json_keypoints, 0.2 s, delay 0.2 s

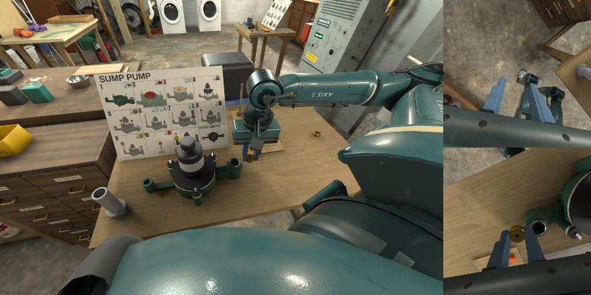R 320 -272 118, -1 0 -100, 46 89 0, 23. L 339 391 264, -1 0 -100, 29 -96 0, 36. Base. Head -31 47. Camera 98 -41 485, 59 -35 -73, -51 -86 0
{"right": {"points": [321.0, -272.4, 238.1, 310.4, -291.5, 118.1, 330.3, -253.0, 118.0]}, "left": {"points": [339.9, 391.4, 384.4, 347.2, 364.5, 264.3, 331.1, 418.3, 264.4]}, "base": [0.0, 0.0, 0.000], "head": [-0.540, 0.817]}

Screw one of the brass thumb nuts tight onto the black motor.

{"right": {"points": [321.0, -173.9, 251.2, 317.0, -183.3, 131.2, 324.9, -164.6, 131.2]}, "left": {"points": [339.8, 391.5, 384.9, 347.2, 364.5, 264.9, 331.1, 418.2, 264.9]}}
